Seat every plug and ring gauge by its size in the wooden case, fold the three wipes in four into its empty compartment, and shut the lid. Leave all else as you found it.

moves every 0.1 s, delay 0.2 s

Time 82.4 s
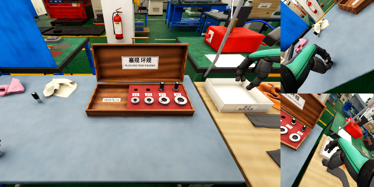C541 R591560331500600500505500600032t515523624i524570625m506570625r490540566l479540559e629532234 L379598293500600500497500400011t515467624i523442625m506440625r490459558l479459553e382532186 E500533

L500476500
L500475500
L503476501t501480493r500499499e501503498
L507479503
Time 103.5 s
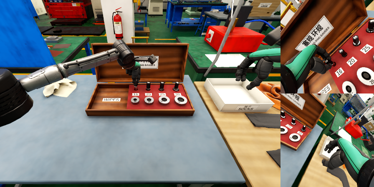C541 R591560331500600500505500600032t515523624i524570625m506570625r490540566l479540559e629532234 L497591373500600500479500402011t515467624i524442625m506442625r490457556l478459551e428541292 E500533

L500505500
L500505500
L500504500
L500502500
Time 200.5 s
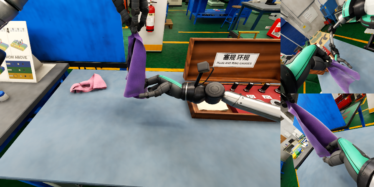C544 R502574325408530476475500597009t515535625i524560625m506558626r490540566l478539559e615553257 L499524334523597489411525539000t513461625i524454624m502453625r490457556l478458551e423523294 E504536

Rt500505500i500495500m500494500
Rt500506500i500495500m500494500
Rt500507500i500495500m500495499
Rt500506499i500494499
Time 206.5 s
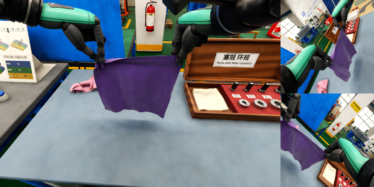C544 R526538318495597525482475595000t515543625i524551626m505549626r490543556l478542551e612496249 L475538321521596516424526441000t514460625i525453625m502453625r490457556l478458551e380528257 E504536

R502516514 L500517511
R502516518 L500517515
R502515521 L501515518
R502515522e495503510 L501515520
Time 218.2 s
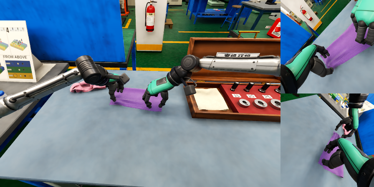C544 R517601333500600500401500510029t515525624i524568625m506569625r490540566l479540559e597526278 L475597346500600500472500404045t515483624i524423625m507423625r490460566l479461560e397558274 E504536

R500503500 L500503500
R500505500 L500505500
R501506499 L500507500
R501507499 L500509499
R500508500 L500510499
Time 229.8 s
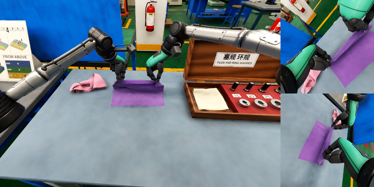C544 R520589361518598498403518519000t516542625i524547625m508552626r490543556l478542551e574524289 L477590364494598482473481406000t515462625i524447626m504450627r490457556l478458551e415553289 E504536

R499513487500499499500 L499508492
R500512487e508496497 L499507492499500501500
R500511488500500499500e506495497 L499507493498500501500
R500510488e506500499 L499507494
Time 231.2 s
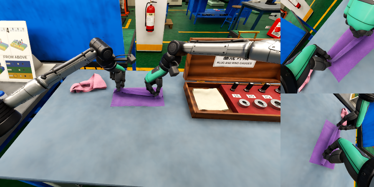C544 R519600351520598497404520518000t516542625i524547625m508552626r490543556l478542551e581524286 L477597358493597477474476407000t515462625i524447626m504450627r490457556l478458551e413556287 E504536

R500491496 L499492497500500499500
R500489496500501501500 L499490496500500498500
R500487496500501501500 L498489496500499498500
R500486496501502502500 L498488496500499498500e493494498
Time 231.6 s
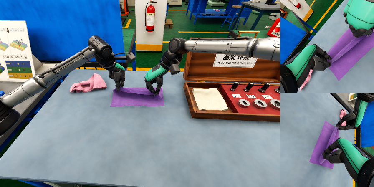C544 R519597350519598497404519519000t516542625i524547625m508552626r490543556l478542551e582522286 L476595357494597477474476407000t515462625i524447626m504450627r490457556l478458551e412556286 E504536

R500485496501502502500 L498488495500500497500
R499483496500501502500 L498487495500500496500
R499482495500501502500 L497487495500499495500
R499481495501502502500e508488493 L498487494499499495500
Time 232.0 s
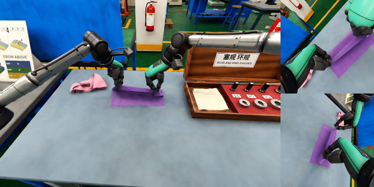C544 R519590349516599498404516521000t516542625i524547625m508552626r490543556l478542551e585519284 L476589355498597477473478406000t515462625i524447626m504450627r490457556l478458551e408554285 E504536

R499480495501502503500e505487495 L498487494499499495500
R500479495500502503500 L498486494500499494500
R499477495500502503500 L498485493500499493500
R499479494500502502500 L498488492499498492500
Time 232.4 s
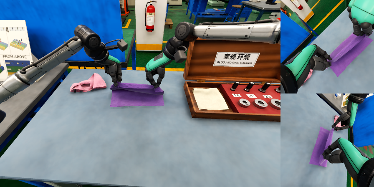C544 R518583347513599499404513523000t516542625i524547625m508552626r490543556l478542551e587515282 L475585352505597476473479406000t515462625i524447626m504450627r490457556l478458551e406553284 E504536

R499477495501502502500 L499487494500498491500
R499477495501502503500 L499487493500498491500
R499476495501502503500 L499487493499498491500
R499476494501502503500e506491493 L499488492499499491500
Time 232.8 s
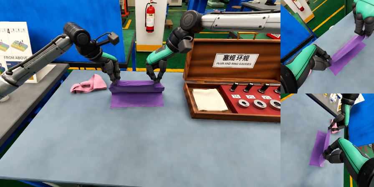C544 R518574345509600499404509526000t516542625i524548625m508552626r490543556l478542551e591512279 L475579350517596477473482405000t515462625i524447626m504450627r490457556l478458551e402554280 E504536

R498476495500502503500e503488493 L500489493500499490500
R499477495500502503500 L501489493500498489500
R499476495501502503500 L501490493499498489500
R499476494501502503500 L502490492499498489500
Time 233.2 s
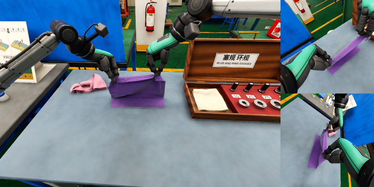C544 R517563343504600500405504529000t516542625i524547625m508551626r490543556l478542551e593508276 L475574347531592477473485405000t515462625i524447626m504450627r490457556l478458551e398554277 E504536

R499476494500502503500 L503491492500497488500
R499476495500502503500 L504492492500497488500
R498477495501502503500 L504494493499498488500
R498478495501502503500e502490493 L505495493499498488500
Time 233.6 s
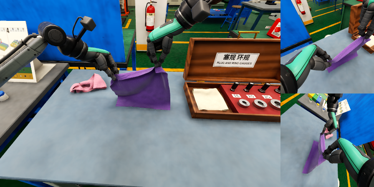C544 R516552341500600501405499532000t516542625i524547625m508551626r490543556l478542551e595505273 L477569344547585478475489404000t515462625i524447626m504450627r490457556l478458551e393556272 E504536

R499478495501502503500 L507495493500498488500
R499479496501502502500 L508495493500498489500
R499480496500502502500 L509496493500498489500
R499481496500502502500 L511497493499498489500
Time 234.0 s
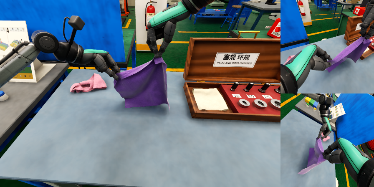C544 R515543339495600503407495535000t516542625i524547625m508551626r490543556l478542551e597501270 L480566340562575479476493403000t515462625i524447626m504450627r490457556l478458551e390558266 E504536

R499482496501501502500 L512498493499498489500
R500483496501501502500 L513499494500498490500
R500484496500502502500 L514499494500498490500
R499485497500501502500e501494495 L515499494500498491500e500504497
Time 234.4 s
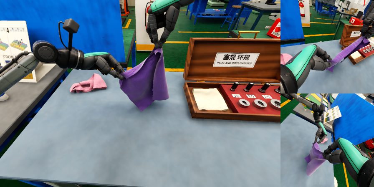C544 R515534337492600504408492538000t516542625i524547625m508551626r490543556l478542551e598499268 L485564338574564481478496402000t515462625i524447626m504450627r490457556l478458551e389560263 E504536

R499487497501501502500 L516500495500498492500
R499488497501501502500 L516501496500499493500
R500489498 L517501495499499494500
R500492499500501501500 L516500496499499495500
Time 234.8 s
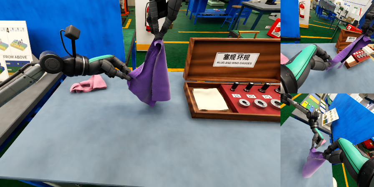C544 R514528336490599505409489539000t516542625i524547625m508551626r490543556l478542551e598497266 L491564335583553483481498402000t515462625i524447626m504450627r490457556l478458551e389562261 E504536

R499494499 L514500497500499496500
R500496499 L509500498
R500498499 L503500499500500499500
hold
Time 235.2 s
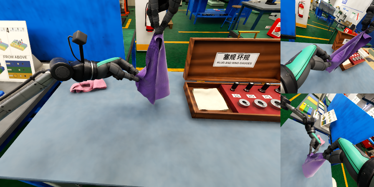C544 R514524335488599505410487540000t516542625i524547625m508551626r490543556l478542551e598496265 L498564334587547484482499402000t515462625i524447626m504450627r490457556l478458551e391566262 E504536

hold
hold
hold
hold
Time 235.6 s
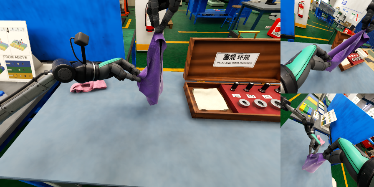C544 R514524335488599505409487540000t516542625i524547625m508551626r490543556l478542551e598496265 L499564333587546484482499402000t515462625i524447626m504450627r490457556l478458551e392566262 E504536

hold
hold
hold
hold
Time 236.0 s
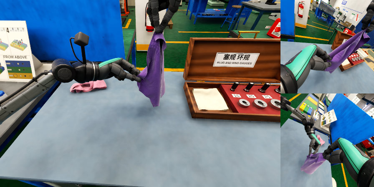C544 R514524335488599505409487540000t516542625i524547625m508551626r490543556l478542551e598496265 L499564333587546484482499402000t515462625i524447626m504450627r490457556l478458551e392566262 E504536

hold
hold
hold
hold
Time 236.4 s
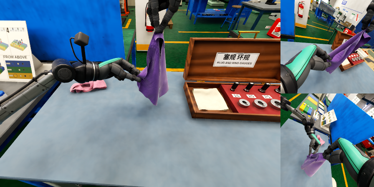C544 R514524335488599505409487540000t516542625i524547625m508551626r490543556l478542551e598496265 L499564333587546484482499402000t515462625i524447626m504450627r490457556l478458551e392566262 E504536

hold
hold
hold
hold
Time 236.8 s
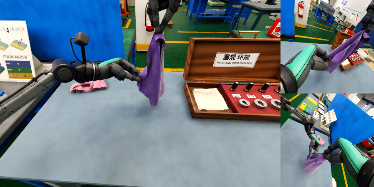C544 R514524335488599505409487540000t516542625i524547625m508551626r490543556l478542551e598496265 L499564333587546484482499402000t515462625i524447626m504450627r490457556l478458551e392566262 E504536

hold
hold
hold
hold
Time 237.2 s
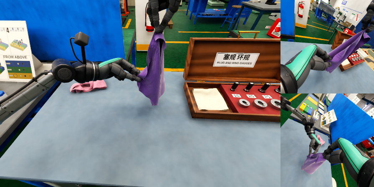C544 R514524335488599505409487540000t516542625i524547625m508551626r490543556l478542551e598496265 L499564333587546484482499402000t515462625i524447626m504450627r490457556l478458551e392566262 E504536

hold
hold
hold
hold
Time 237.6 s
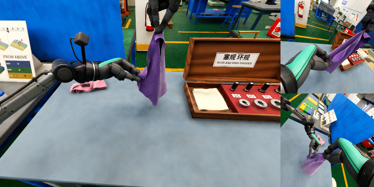C544 R514524335488599505409487540000t516542625i524547625m508551626r490543556l478542551e598496265 L499564333587546484482499402000t515462625i524447626m504450627r490457556l478458551e392566262 E504536

hold
hold
hold
hold
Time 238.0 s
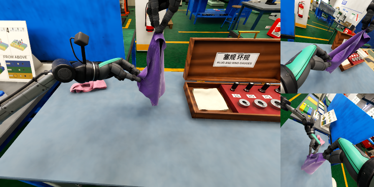C544 R514524335488599505409487540000t516542625i524547625m508551626r490543556l478542551e598496265 L499564333587546484482499402000t515462625i524447626m504450627r490457556l478458551e392566262 E504536

Lt502481493i497509497m501510495
Lt501493497i499499499m501499498r500500503l500500502
Lt501508499i500487501m502485499r501503505l500501503
Lt500515499i500484500m501481499r500502508l501502507
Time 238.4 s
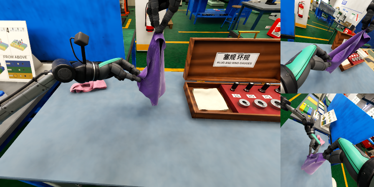C544 R514524335488599505409487540000t516542625i524547625m508551626r490543556l478542551e598496265 L499564333587546484482499402000t515462625i524447626m505450627r490457556l478458551e392566262 E504536

Lt500517500i500484499m501483499
Lt500509500i500493499m500492500r500500504
Lt500503500r500500502l500500502
hold
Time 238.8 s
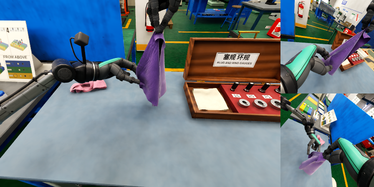C544 R514524335488599505409487540000t516542625i524547625m508551626r490543556l478542551e598496265 L499564333587546484482499402031t515476624i524430626m506430625r490459564l479461558e392566262 E504536

hold
hold
hold
L497500500
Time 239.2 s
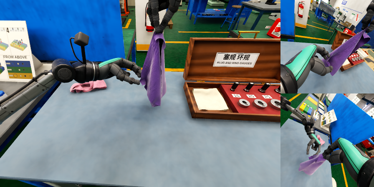C544 R514524335488599505409487540000t516542625i524547625m508551626r490543556l478542551e598496265 L499564333587546484482499402033t515477624i524429626m506429625r490459566l478461559e392566262 E504536

L493501500
L487501501
L482502501
L479503501
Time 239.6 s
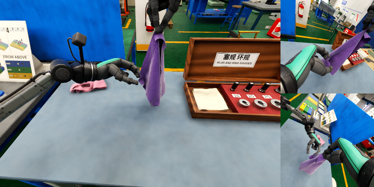C544 R514524335488599505409487540000t516542625i524547625m508551626r490543556l478542551e598496265 L497564334587546484482499402033t515477624i524429626m506429625r490459566l478461559e391566261 E504536

L478503502
L479504502
L481503501
L485502501
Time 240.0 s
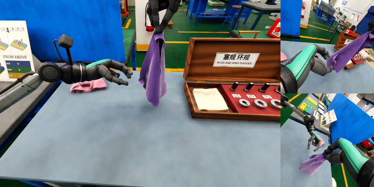C544 R514524335488599505409487540000t516542625i524547625m508551626r490543556l478542551e598496265 L488565335587546484482499402033t515477624i524429626m506429625r490459566l478461559e387563256 E504536

L490501500
L495500500
hold
hold
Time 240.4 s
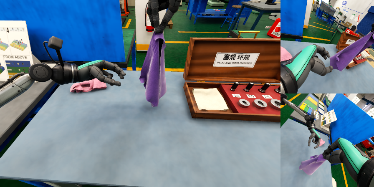C544 R514524335488599505409487540000t516542625i524547625m508551626r490543556l478542551e598496265 L482566335587546484482499402033t515477624i524429626m506429625r490459566l478461559e384561253 E504536

L501500500
hold
hold
hold
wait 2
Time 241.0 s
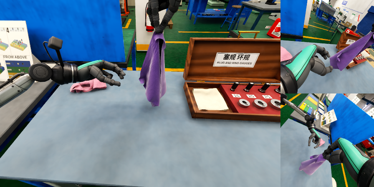C544 R514524335488599505409487540000t516542625i524547625m508551626r490543556l478542551e598496265 L482566335587546484482499402033t515477624i524429626m506429625r490459566l478461559e384562253 E504536

hold
hold
hold
hold
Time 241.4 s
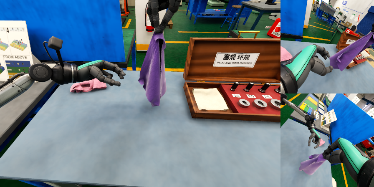C544 R514524335488599505409487540000t516542625i524547625m508551626r490543556l478542551e598496265 L482566335587546484482499402033t515477624i524429626m506429625r490459566l478461559e384562253 E504536

L502498500500499499500t500497500i500503500m500504500
L505497500t500495499i500503499m500502499
L510494501500498498500t500498500i500503500m500502500
L514491503500496497500t500496499i500502499m500502499
L516489503501496497500t501491498i499505499m500505499r500500498l500500498
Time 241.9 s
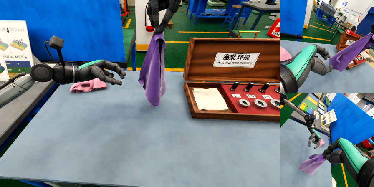C544 R514524335488599505409487540000t516542625i524547625m508551626r490543556l478542551e598496265 L484566335588545485483499401027t515474624i524432625m506432625r490459566l478461559e384562253 E504536

L517490503500496497500t500499500i500501500m500501500r500501500l500501500
L517490503500495497500t500497500i500502500m500502500r500500499l501500499
L516491502500496497500t499505502i500497501m500498501r500500501l501500501
L514495501500497498500t499504501r500500501
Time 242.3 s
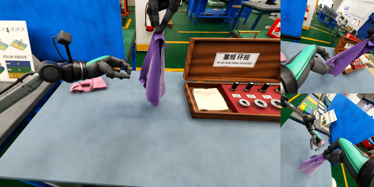C544 R514524335488599505409487540000t516542625i524547625m508551626r490543556l478542551e598496265 L491561337591541490489500401020t516469623i523435625m506434625r490460565l478461559e387564257 E504536

L513500500500498499500l500500501
L513502500e506504506
L512503499
L511504499
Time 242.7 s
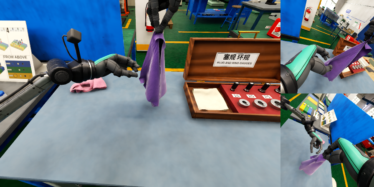C544 R514524335488599505409487540000t516542625i524547625m508551626r490543556l478542551e598496265 L497560337592538494493500400025t515473624i523433625m506433625r490460566l479461559e391566260 E504536

L510505499
L507503500
L505502499
hold
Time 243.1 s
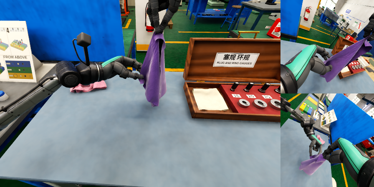C544 R514524335488599505409487540000t516542625i524547625m508551626r490543556l478542551e598496265 L502561337592538494493500400026t515474624i523433625m506433625r490460566l479461559e393569262 E504536

hold
L500500500
hold
Lt500496500i500503500m500503500
Lt500494500i500509500m500508500
Lt500494500i500506500m500505500
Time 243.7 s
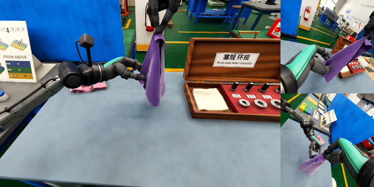C544 R514524335488599505409487540000t516542625i524547625m508551626r490543556l478542551e598496265 L503562337592538494493500400026t515473624i523433626m506433625r490460566l479461559e394569263 E504536

Lt500495500i500506500m500505500
Lt500495500i500504500m500504500
Lt500499500i500501500m500501500
Lt501494498i500504498m500503498r500500499l500500499
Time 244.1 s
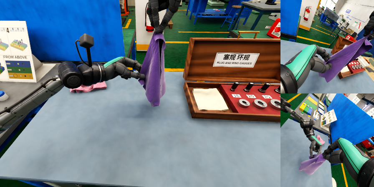C544 R514524335488599505409487540000t516542625i524547625m508551626r490543556l478542551e598496265 L503562337592538494493500400011t515466625i523441626m506440626r490460566l479461559e394569263 E504536

Lt500498500i500501500m500502500r500500501l501500500
Lt500496499i500502499m500502499r500500499l501500500
L500500501t501492498i499504499m500504499r500499498l500500498
Lt501487495i499507498m500506497r500500497l500500497
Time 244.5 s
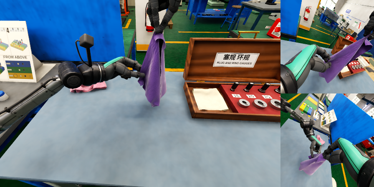C544 R514524335488599505409487540000t516542625i524547625m508551626r490543556l478542551e598496265 L503562337592538494493500400004t515462624i524444625m506443625r490460566l479461559e394569263 E504536

L501501501t501491497i499505499r500500497
L501501501t501494498i499504499m500503499r500500497l501499498
L500500501t501496499i499503499m500502500r500500497l501499498
Lt500498499i500502499m500501500r500500497l500500498
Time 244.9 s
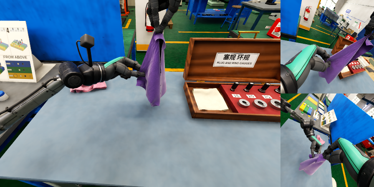C544 R514524335488599505409487540000t516542625i524547625m508551626r490543556l478542551e598496265 L503562337592538494493500400000t515458623i523446625m506446624r490460563l479461556e395570263 E504536

Lt500499500l500500498
Lt500501500i500501500m499500500r500499499l500499499
Lr500499500
Lt500501500m500499500r500499502l500500502
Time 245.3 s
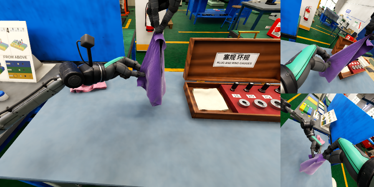C544 R514524335488599505409487540000t516542625i524547625m508551626r490543556l478542551e598496265 L503562338592538494493500400000t515459623i523446625m507446624r490460560l479460554e395570263 E504536

Lt500501501i500499500
L500500500t500501501r500500503l500501503
L500501500
L500502500t500501500m500500501
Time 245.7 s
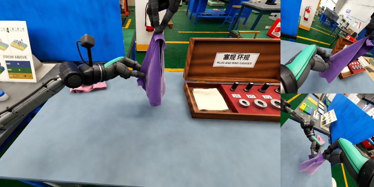C544 R514524335488599505409487540000t516542625i524547625m508551626r490543556l478542551e598496265 L503562338592538494493500400000t515461624i523446625m506445624r490459561l479460555e395570263 E504536

L500504499r500500501l500500501
L500505499
L500506499r500501501
L500506500
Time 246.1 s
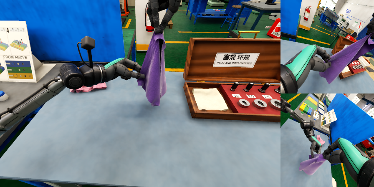C544 R514524335488599505409487540000t516542625i524547625m508551626r490543556l478542551e598496265 L503564338592538494493500400002t515462624i523445625m506445625r490459563l478460557e395570263 E504536

L500506500l501501501
L500506500r500500501
L500506499
L500506499
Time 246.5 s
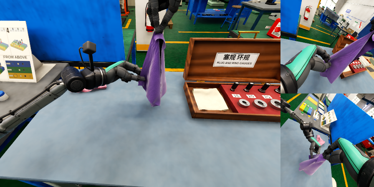C544 R514524335488599505409487540000t516542625i524547625m508551626r490543556l478542551e598496265 L503567338592538494493500400002t515462624i523445625m506445625r490460564l479461558e395571262 E504536

L500506500
L500505500
L500504499t500501500i500498500m500499500r500500501l500500501
hold
